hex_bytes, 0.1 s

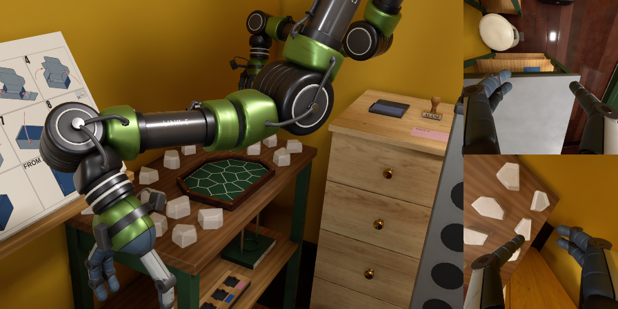R 67 503 1542, -21 92 33, -18 -37 91, 51, tips 0 -35 146, 12 34 147, -12 34 147. L -113 472 545, 10 99 -4, 83 -11 -55, 93, tips 0 56 146, 12 -54 147, -12 -54 147. Base. Camera 641, 2 42 91, 100 -4 0

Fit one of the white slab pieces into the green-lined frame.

7737D983686B763A73A3880080080080080080080080080097D7BC8CC77982F8D36818007D380080082E80080082E800800800800
